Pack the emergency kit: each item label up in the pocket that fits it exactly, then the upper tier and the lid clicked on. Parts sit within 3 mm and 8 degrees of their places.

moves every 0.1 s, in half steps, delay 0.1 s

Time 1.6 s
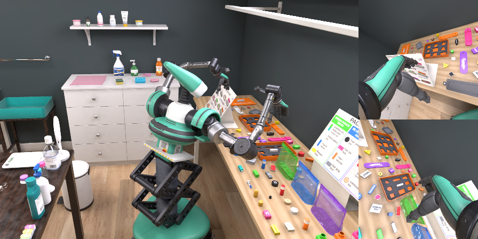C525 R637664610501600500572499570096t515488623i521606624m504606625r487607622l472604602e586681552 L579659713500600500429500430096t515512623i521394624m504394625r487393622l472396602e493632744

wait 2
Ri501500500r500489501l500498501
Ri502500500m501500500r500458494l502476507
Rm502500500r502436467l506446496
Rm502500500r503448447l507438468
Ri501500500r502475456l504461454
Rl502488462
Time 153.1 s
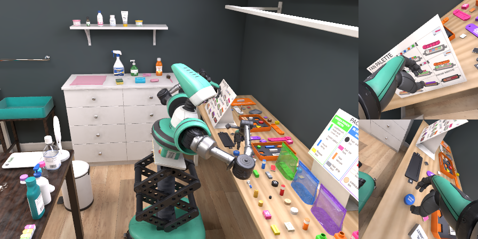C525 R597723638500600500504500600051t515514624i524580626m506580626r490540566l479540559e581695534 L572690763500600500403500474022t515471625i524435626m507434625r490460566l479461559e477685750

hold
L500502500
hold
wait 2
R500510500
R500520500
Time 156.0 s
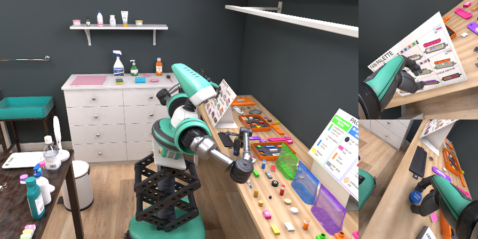C525 R597735638500600500504500600046t515516624i524577626m507577625r490540566l479540559e579700534 L571691763500600500404500472022t515471625i524435626m507434625r490460566l479461559e475686749

Rt501506499i499499499m499499499r500500498l500500499 L428498536500478500500
Rt501512497i499496498m499497498r500500497l500500497 L432500533500478500500
Rt501513497i499494498m500494498 L442500527500482500500
Rt501512498i499492499m500493499r500500497 L453500524500486502500
Rm500493498r500500497l501501498 L465498516500490502500
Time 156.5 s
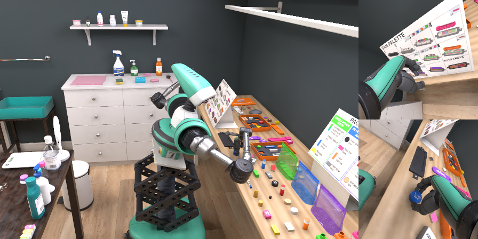C525 R597735638500600500504500600034t515524624i524572625m506572625r490540564l479540557e579700534 L553691772500600500411500455022t515471625i524435626m507434625r490460566l479461559e466691742

R500496500l501501498 L477500511500492500500
R500480500t501513497m500494498r500500497l501501498 L488500505
R500460500r500500497l500500498
R504434501e515468506
R512418501498498501500t500513497r500501497l500500498
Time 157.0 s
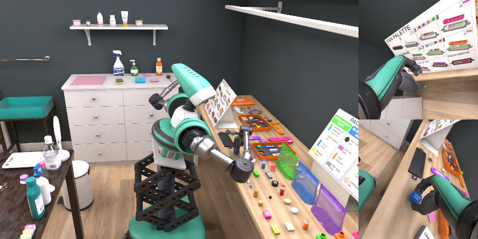C525 R597732638500600500504500600033t515523624i523571625m506571625r490540560l479541554e579699534 L548691775500600500414500450022t515471625i524435626m507434625r490460566l479461559e463692740

R536422503494492507500
R563438505493486513500
R583464506491480519500r499501499l500501499
R593482506489478520500
R585496504490480518500
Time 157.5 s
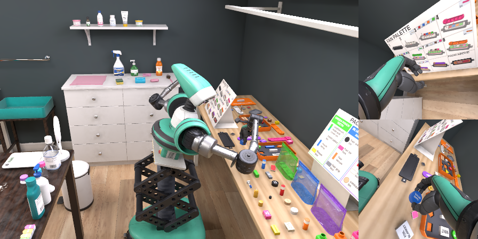C525 R608715639493600495495505600033t514523624i523571625m506571625r490541557l479541552e587692543 L548691775500600500414500450022t515471625i524435626m507434625r490460566l479461559e463692740

R571500505492486515500r500501499
R549500501496490509500
R533500502497494505500
R516500500500496502500
hold
